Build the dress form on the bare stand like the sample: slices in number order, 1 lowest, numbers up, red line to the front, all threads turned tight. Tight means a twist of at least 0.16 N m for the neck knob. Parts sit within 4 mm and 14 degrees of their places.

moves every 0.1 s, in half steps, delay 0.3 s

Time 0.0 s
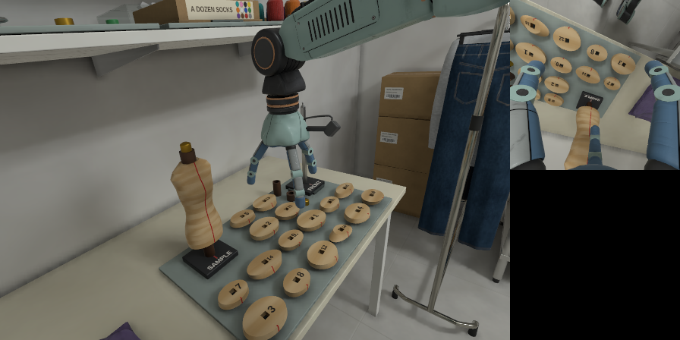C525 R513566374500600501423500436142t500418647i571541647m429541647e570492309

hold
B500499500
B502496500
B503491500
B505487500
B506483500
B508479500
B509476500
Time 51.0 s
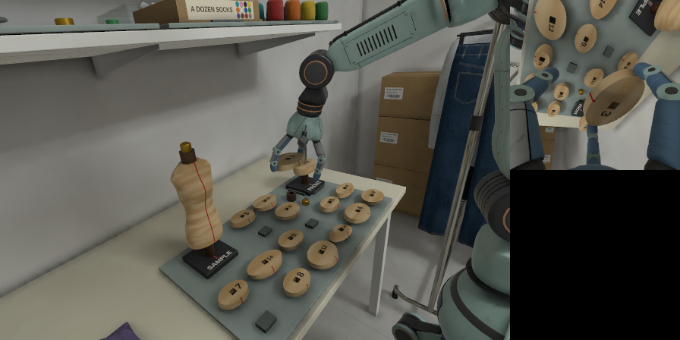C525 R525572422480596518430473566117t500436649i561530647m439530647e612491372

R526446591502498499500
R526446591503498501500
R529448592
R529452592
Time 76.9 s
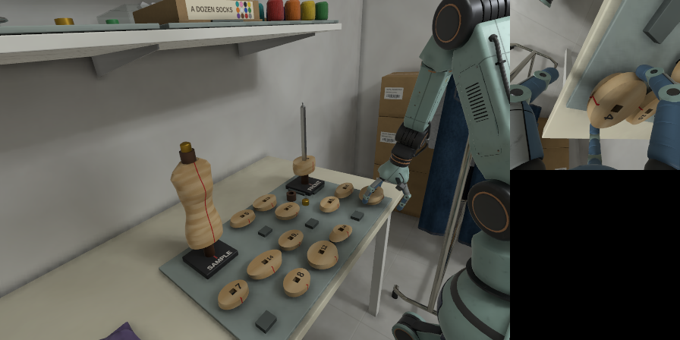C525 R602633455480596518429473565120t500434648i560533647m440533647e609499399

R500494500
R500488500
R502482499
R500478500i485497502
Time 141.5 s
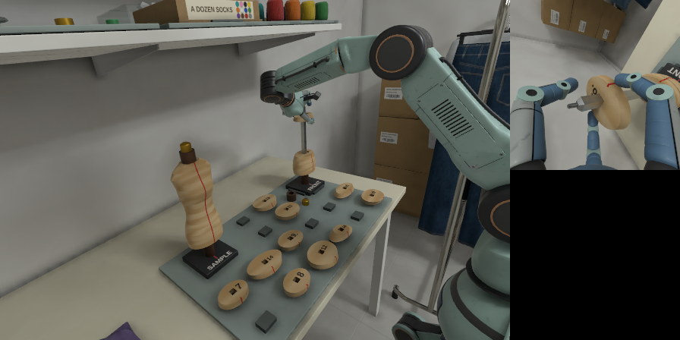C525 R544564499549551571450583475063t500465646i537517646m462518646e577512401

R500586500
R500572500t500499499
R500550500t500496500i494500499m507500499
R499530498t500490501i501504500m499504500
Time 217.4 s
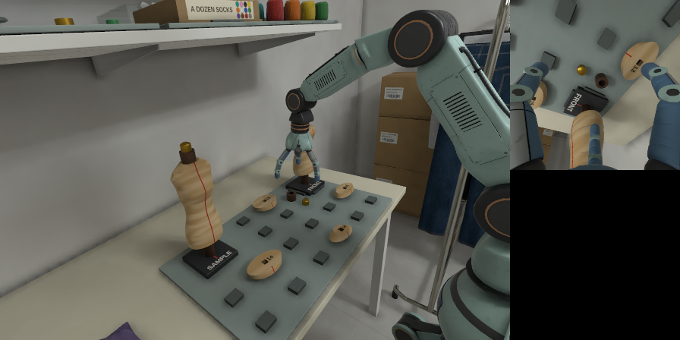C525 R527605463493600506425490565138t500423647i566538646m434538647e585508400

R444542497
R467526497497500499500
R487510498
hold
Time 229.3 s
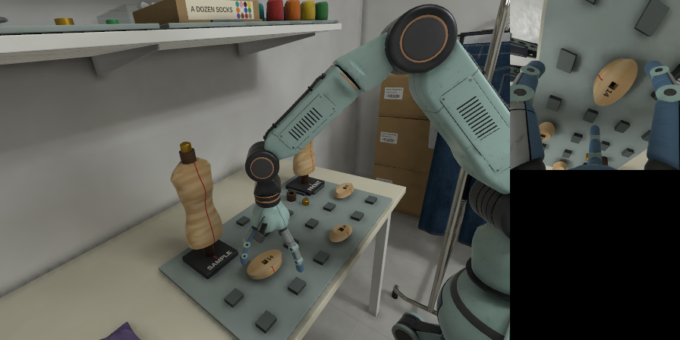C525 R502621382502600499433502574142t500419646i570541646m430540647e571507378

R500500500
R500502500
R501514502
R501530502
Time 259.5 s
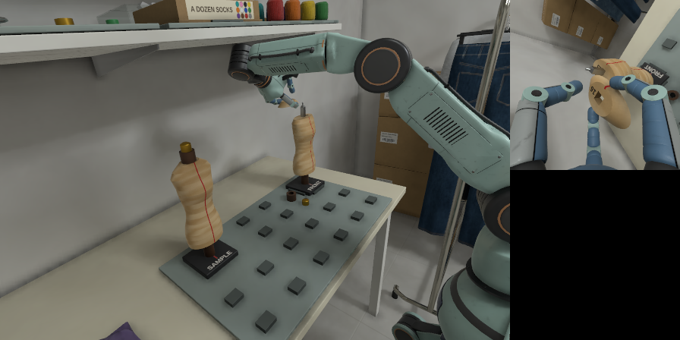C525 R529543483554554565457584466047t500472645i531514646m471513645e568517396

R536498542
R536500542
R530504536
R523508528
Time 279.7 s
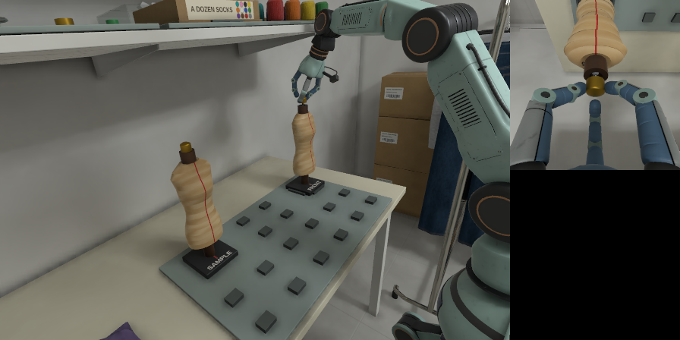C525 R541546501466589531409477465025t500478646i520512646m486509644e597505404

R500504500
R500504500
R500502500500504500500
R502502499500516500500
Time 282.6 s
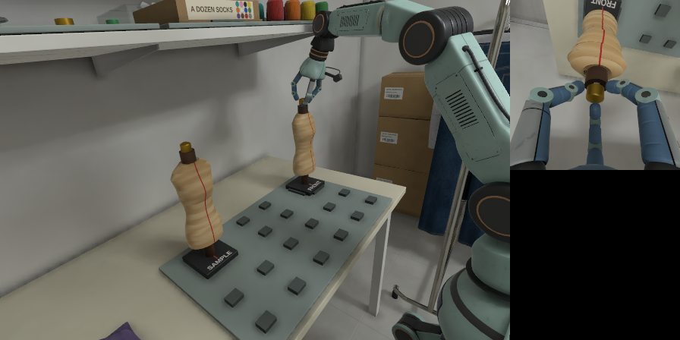C525 R543548499471592526414486451035t500475647i523513647m478513647e597506405

R500500500505486496500
R498500501509470490500t500501500m501499500
R499502503517442483500t500505498i495497498m505497498
R501502502524420479500t500501500i500499500m500499500
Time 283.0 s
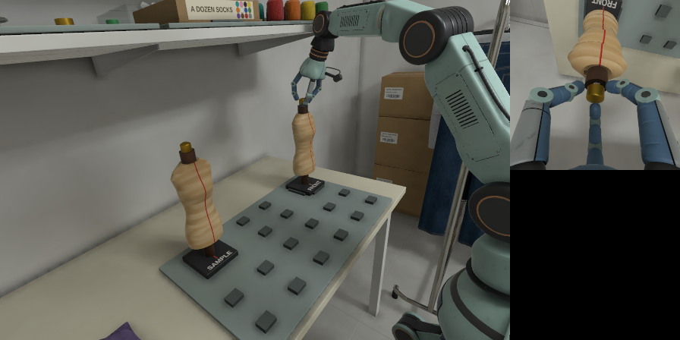C525 R543548499471592527416489447035t500475647i522513647m478513647e597506405

R500500500528412477500i500500501m500500501
R499498498529408475500t500503501i497499501m502499501
R500500500529408475500t500501500i499500500m501500500
R500500500527414475500t500504499i495497498m506497498
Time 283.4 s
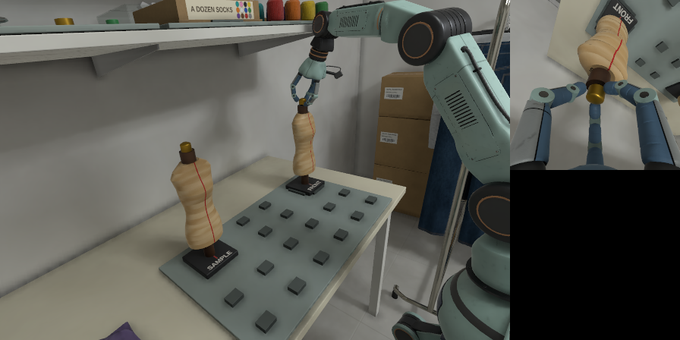C525 R543548500471592526455511411031t500476646i521512646m480512646e596506406

R501500502518446485500t500504498i493495497m507496497
Rt500504498
R500500500t500504498i493495497m507497497
R500500500500500500500t500502499i496497498m505498498
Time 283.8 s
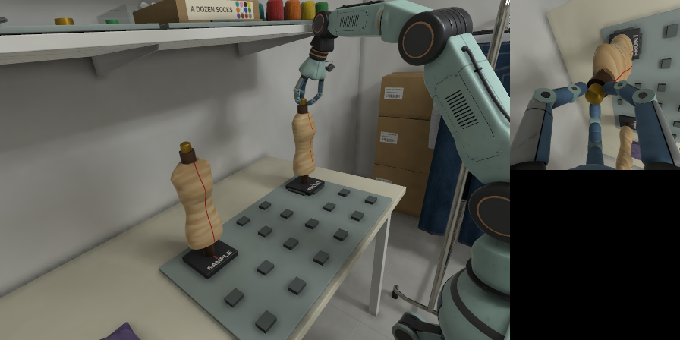C525 R543548499471592526511530405026t500479646i519512646m482510646e596506406

Rt500502500
R500500500499508503500
R500500500488544513500
R498500501474580522500
R499500503470596528500
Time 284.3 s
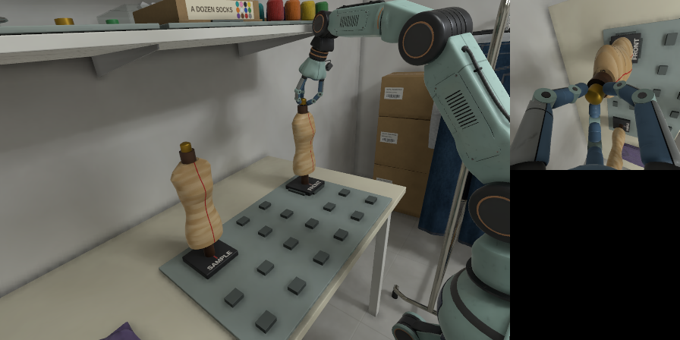C525 R543548499471592526515531406025t500480646i518511646m482510646e596506405

R499502503468600529500
R498502501468602529500t500503499i492500498m504495498
R499502503468600529500t500503498i494497498m505495497
R501502502470600528500i495497498
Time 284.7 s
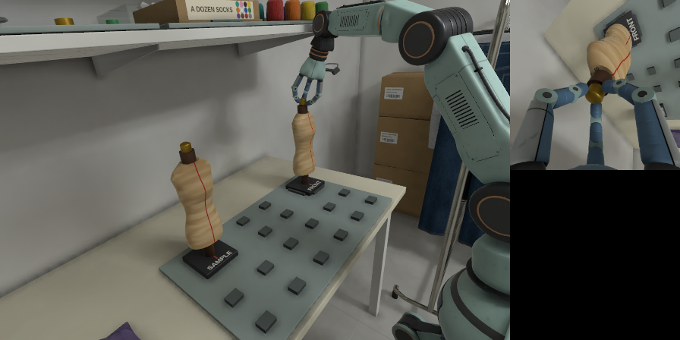C525 R543548499471592527453511412025t500481646i520508646m483512646e596506405

R501502502468604529500
R500500500468602529500m504494498
R500500500468602529500
R500500500468602529500
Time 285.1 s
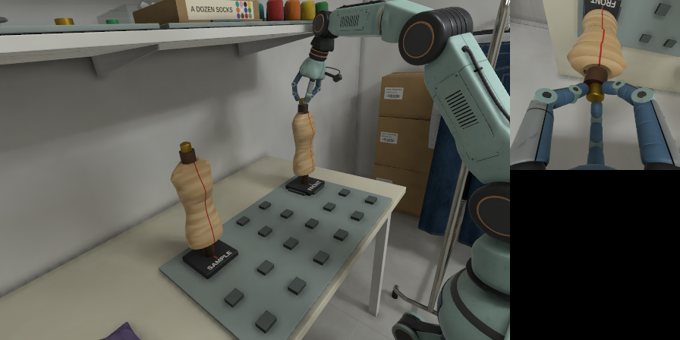C525 R543548499471592527407479470023t500481645i518508646m485512646e596506405

R500500500468600529500i494497498
R500502500468602529500t500502500i495497498m503497499
R500502500468602529500
R498502501468602529500t500503499i494497497
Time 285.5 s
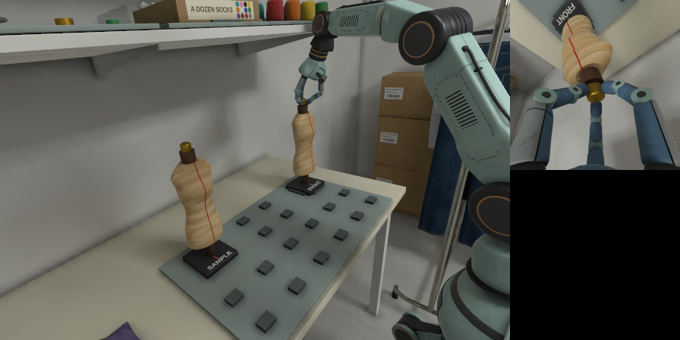C525 R543548499471592527421461548023t500481645i519508646m485511645e596506405

R498502501468600529500
R498500501468602529500t500503499m502498499
R500500500468602529500m503498499
R500500500468602530500t500504499
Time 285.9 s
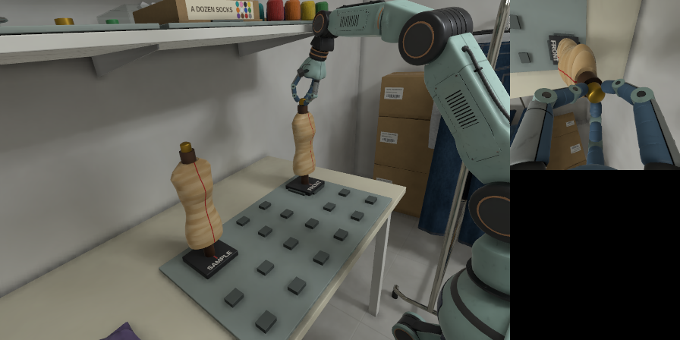C525 R543548499471592526488469594023t500481646i520507646m485510646e596506406

R501500502470602528500
R501500502470600528500
R498500501468600529500
R500500500468602529500t500505498i496499499m502496499
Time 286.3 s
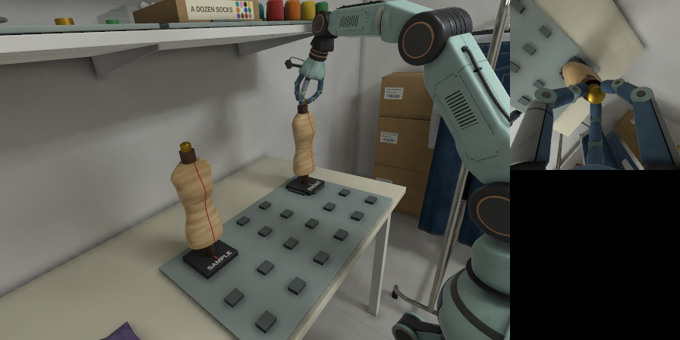C525 R543548499471592526563498578023t500480646i520506646m485511646e596506406

R500502500468602529500
R500502500468604529500
R501500502470600528500t500504499i497500500
R499500503468602529500t500501500i499500500m501499500
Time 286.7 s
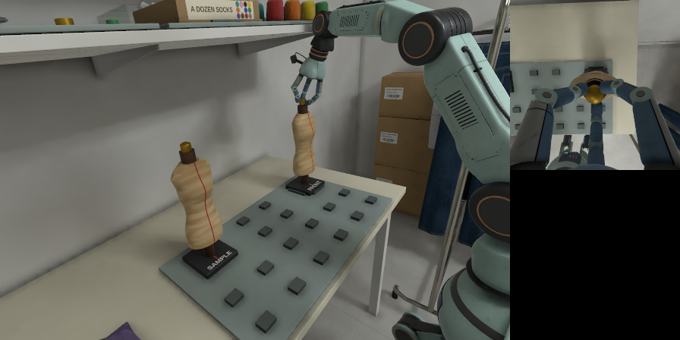C525 R543548499471592526596527510023t500480646i518505645m485512646e596506405

R500500500469596526500t500499500i501501500m499501500
R500502500482558515500t500497500i503501500m498501500
R500500500494520506500
Ri501501500
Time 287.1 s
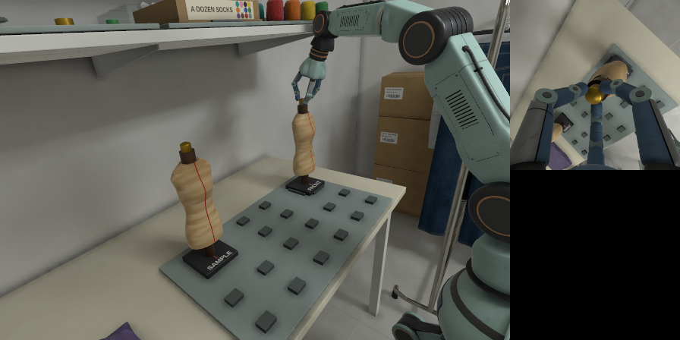C525 R543548499471592526566539436024t500480647i518505645m485513646e596506406

hold
R498500501503492497500
R498500501514458486500
R500500500526420478500
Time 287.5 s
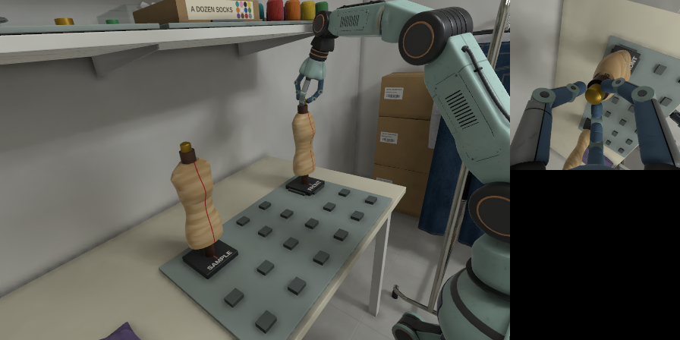C525 R543548499471592526552538423028t500477647i521506645m483513646e596506405

R500500500531400474500
R500500500530400472500i500503501m498500500
R500502500532400471500
R500502500532400471500m499500500
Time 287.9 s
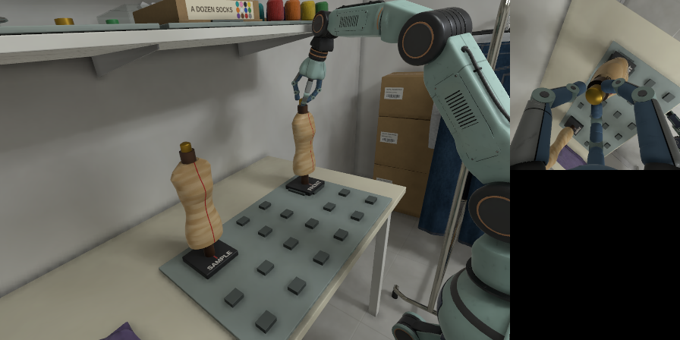C525 R543548500471592527576539449028t500477647i520507645m483513646e596506405

R500500500532398471500m499500500
R500500500530398472500i500501500
R500500500530400472500m500499500
R501500502532398471500
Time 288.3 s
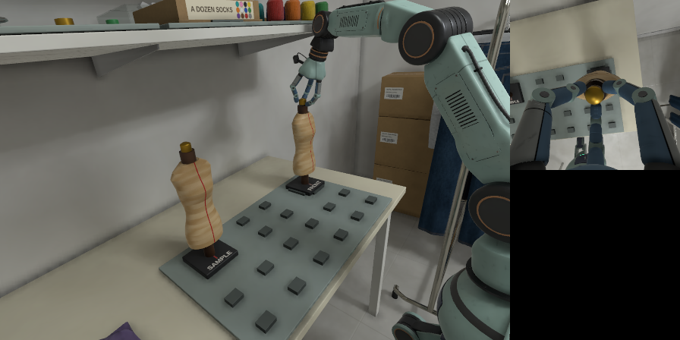C525 R543548499471592527594522526030t500477647i520509646m481513646e596506405

R500500500531400474500t500499500i501501500m500499500
R500500500530400472500i501502500m499500500
R500500500532400471500m499500500
R500500500532398471500
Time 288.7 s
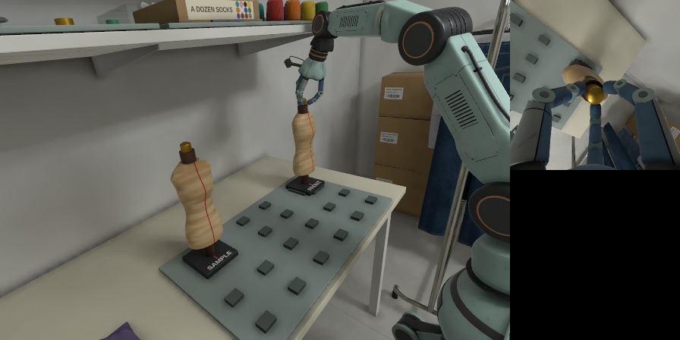C525 R543548500471592527541487590030t500477647i520510646m480512646e596506405

R500500500530398472500
R500500500532398471500
R500500500532398471500
R500498500532398471500
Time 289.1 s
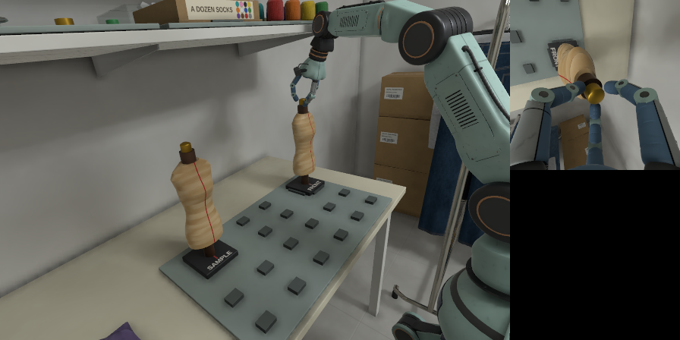C525 R543548499471592527464464586032t500476647i521512646m479512646e596506406

R500500500530400472500
R500500500532400471500
R500500500532400471500
R500500500530400472500
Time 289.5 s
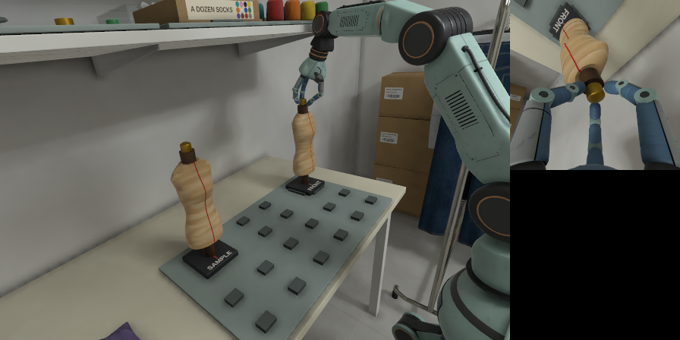C525 R543548500471592527410465524032t500476647i521512646m479512646e596506406

R500500500530398472500
R500500500532398471500
R500500500532398471500
R500500500532400471500t500505500i496498500m504497500
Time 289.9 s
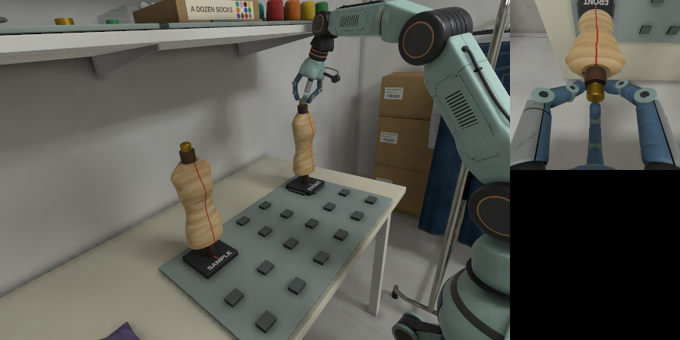C525 R543548500471592526416488448032t500476647i521512646m479512646e596506406

R500500500533398473500
R500500500529406475500i499500500m503498500
R500500500517442483500t500502498i497497498m503499498
R500502500506478494500t500503498i494496497m506497497
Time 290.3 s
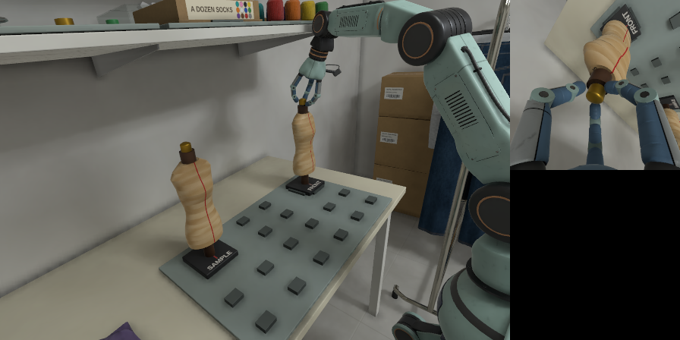C525 R543548500471592527478520405029t500478647i520512647m481511647e596506405

Ri496497498m505498497
R500500500t500501500i497498499m503500499
R500500500499508503500t500501499m504500499
R500500500488544513500
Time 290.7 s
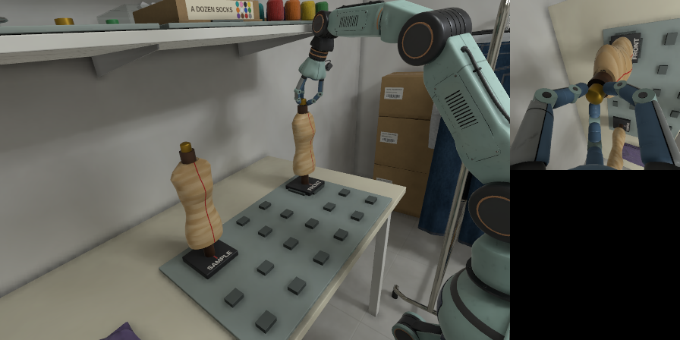C525 R543548499471592526515531406025t500480646i518511646m482509646e596506406

R500500500474582522500
R500500500470598528500
R498500501470600528500t500502499i495500498m503496498
R499500503468600529500t500503499i495498498m504495498
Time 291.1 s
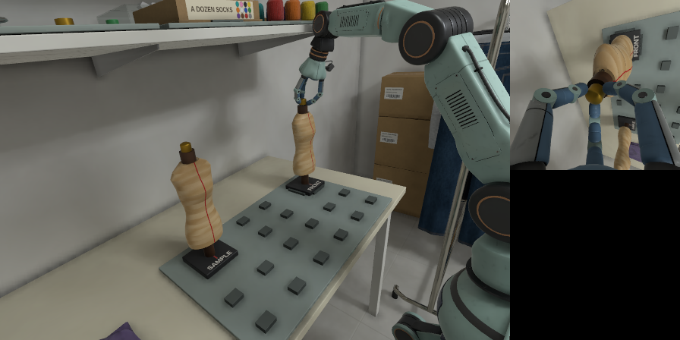C525 R543548499471592527491525404025t500480646i519510646m483511646e596506405

R501502502468600529500t500504499i496498499
R501502502468600529500i495498498
R498502501468602529500
R500502500468602529500m505495497
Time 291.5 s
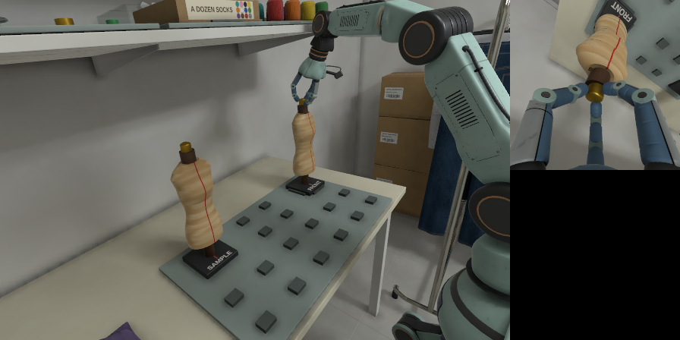C525 R543548499471592526423494436024t500481645i518509645m483511646e596506405

R500500500469600526500
R500500500468602529500
R500500500468600529500
R500500500468602529500m503497498
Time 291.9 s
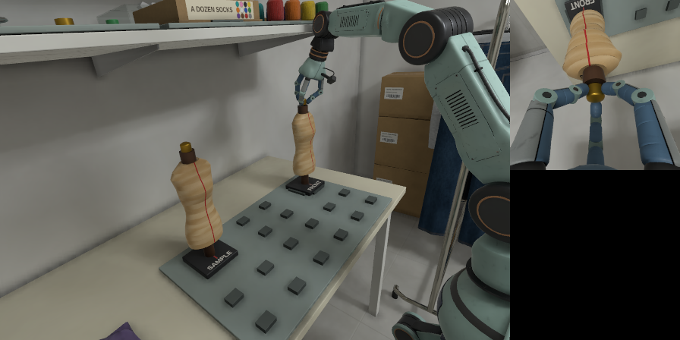C525 R543548499471592527406467511023t500482645i518509645m484511646e596506405

R498500501468602529500
R498500501468604529500
R501502502468604529500
R501502502468602529500i494499498m501498500
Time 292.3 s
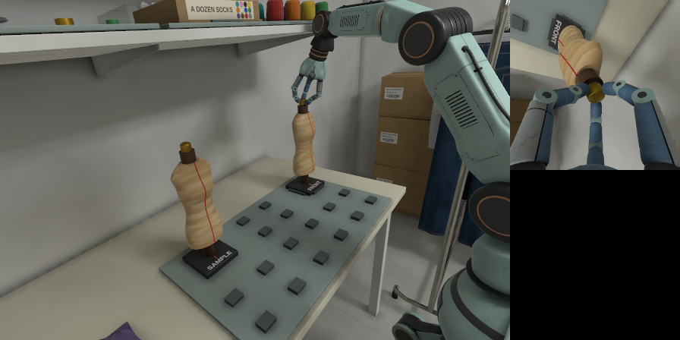C525 R543548499471592526442461571022t500481645i518509645m485511645e596506405

R500502500468602530500
R498502501468602530500
R498500501468600529500
R501500502468602529500
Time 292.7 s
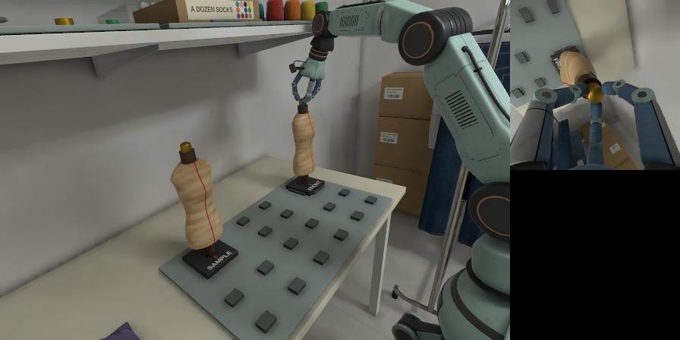C525 R543548499471592526528482594023t500480646i518509645m485510644e596506405

R501502502470600528500
R500502500468602529500t500505498i496499499
R500502500468602529500
R501500502468602529500
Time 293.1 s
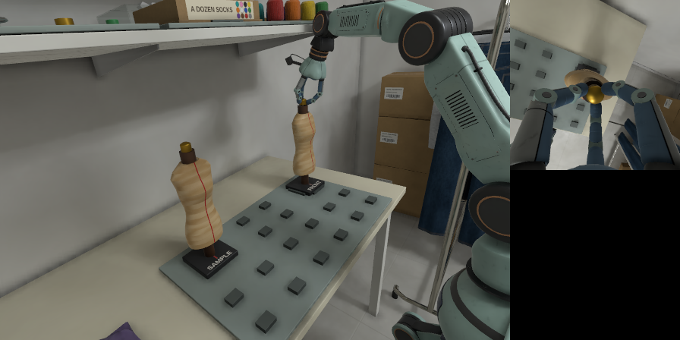C525 R543548499471592526586514548023t500480646i517509645m484511645e596506405

R501500502468602529500t500504498i498499499m502498499
R501502502468602529500t500501500i499500500m501499500
R500502500469594526500t500499500i501501500m499500500
R500500500482556515500t500498500i502501500
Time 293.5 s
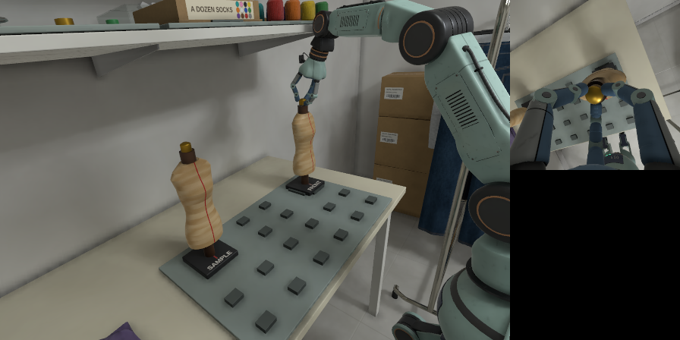C525 R543548499471592527592535480023t500480646i516509645m484511645e597506405

R498500501493522505500
hold
Rm500499499
R500500500504492499500
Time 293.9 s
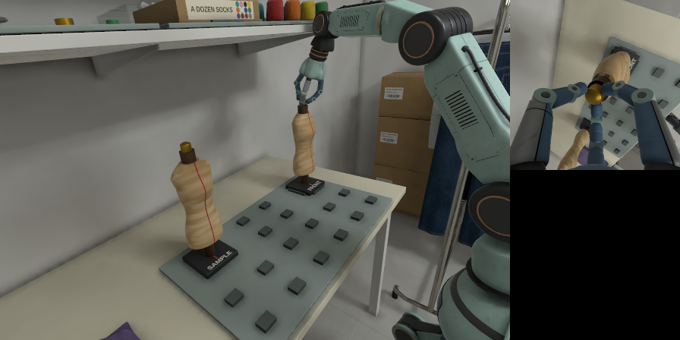C525 R543548500471592526552538424026t500478646i518509645m483513646e596506406

R500500500515456488500
R502500499526418478500
R500500500530402472500
R500500500530400472500
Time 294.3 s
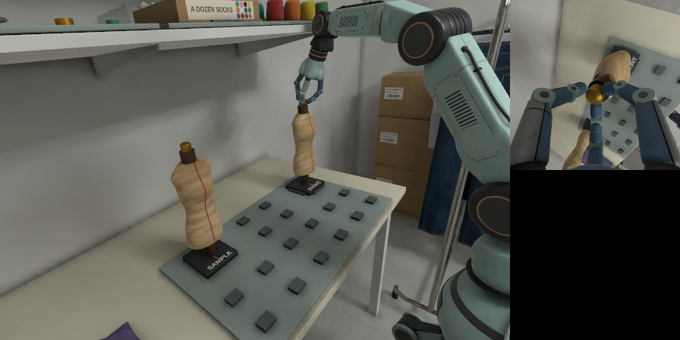C525 R543548499471592527557539428027t500478646i518510645m482512645e596506405

R500500500532398471500
R501500502532400471500
R500500500530400472500
R500500500530398472500t500499500i501501501m499500501
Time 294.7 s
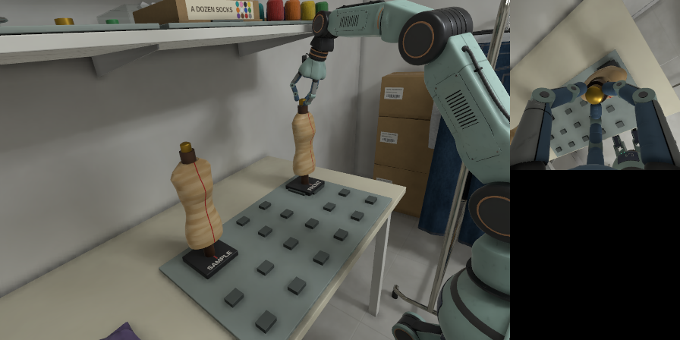C525 R543548499471592526593533486027t500478646i518510645m482512645e596506405

R500500500532398471500
R500500500532396471500m499500501
R500500500530398472500i501501501m499500501
R500500500530400472500t500499501m498500501
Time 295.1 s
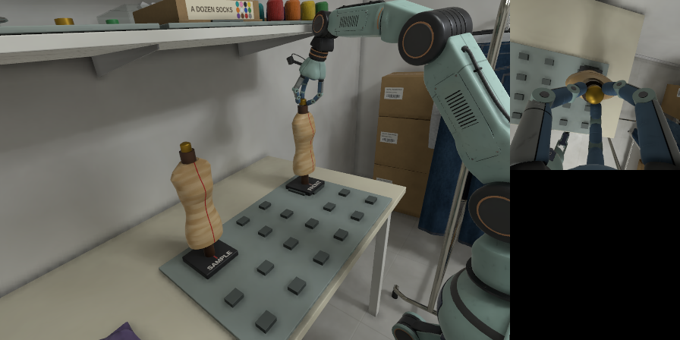C525 R543548500471592526573503568028t500478646i519510645m482512645e596506405

R500500500533400473500
R500500500533398473500i501501500m499500500
R500500500530400472500
R500500500532400471500
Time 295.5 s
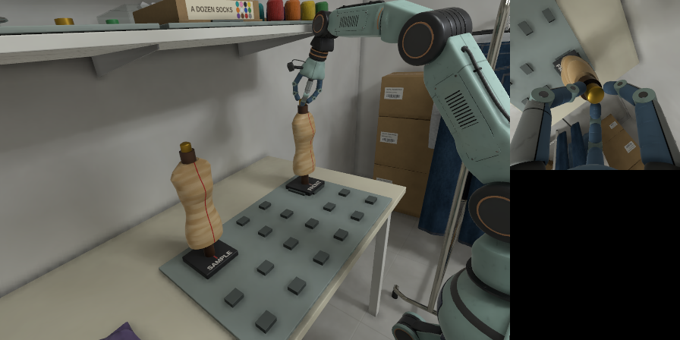C525 R543548500471592526512476596030t500477646i520511646m480512647e596506406

R500500500532400471500
R500500500530400472500
R498502501532398471500
R500500500532398471500
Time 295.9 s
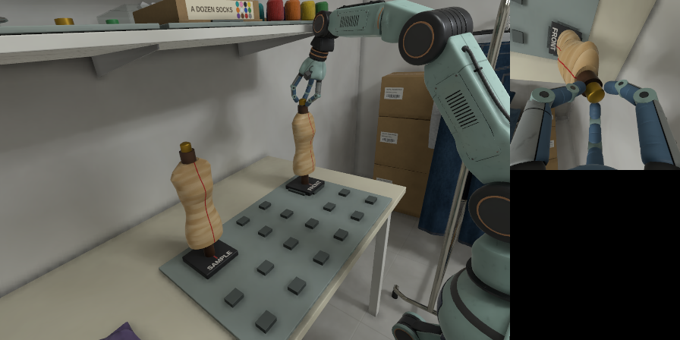C525 R543548500471592527438460567032t500476647i521512646m480512647e597506405

R500498500532398471500
R500500500532400471500
R500502500532398471500
R500500500532398471500
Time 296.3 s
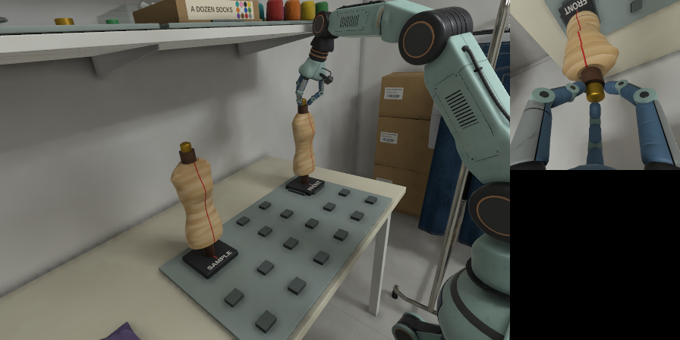C525 R543548499471592526405474485032t500476647i521512646m479512647e596506406

R500500500532398471500
R500500500532400471500t500504500i496498500m504498500
R500500500532400471500t500504499i496498499m504497499
R500500500529408475500t500503500i501500500m503498500
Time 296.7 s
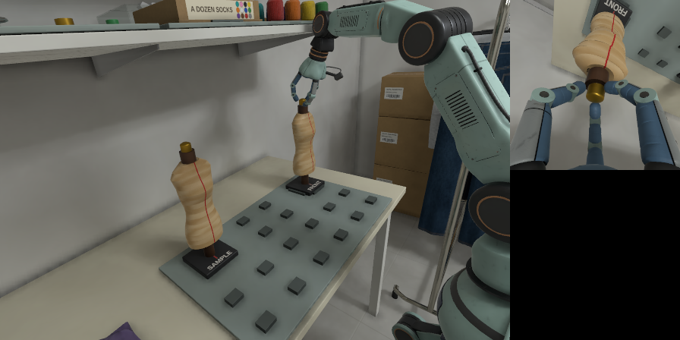C525 R543548500471592526442505419032t500476647i521512646m479512647e596506406

R500500500518442485500t500502499i497497499m503498499
Rt500505498i493495497m506497497
R500500500502496499500t500504498i494497498m505498498
R501500502500500500500t500502499i496498498m504499498
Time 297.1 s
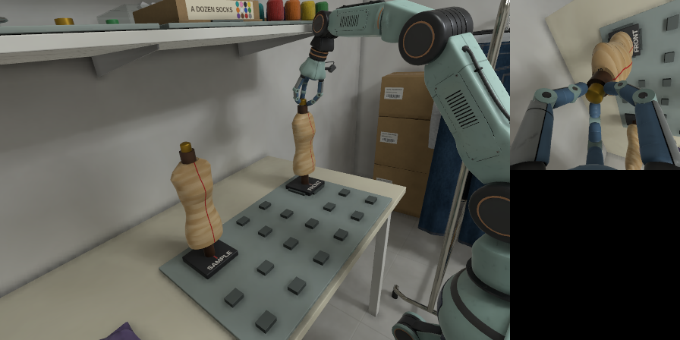C525 R543548499471592527510531405027t500480647i520511646m482510647e596506405

hold
R500500500
R500500500499506503500
R500500500487542511500
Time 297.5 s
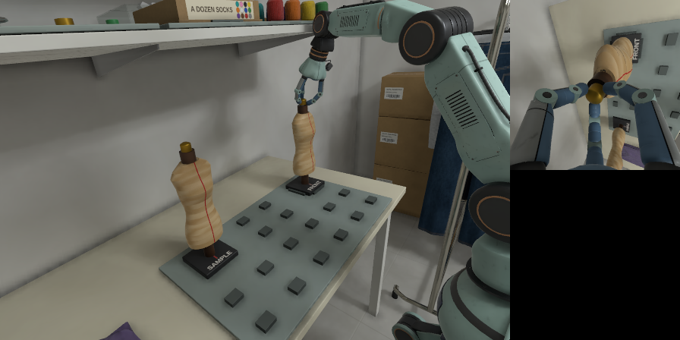C525 R543548499471592526514531406025t500481646i518511646m482510646e596506406

R500500500474582522500
R500500500470598528500m503497498
R498500501468600529500
R499502503468602529500t500502499i494500498m503494498
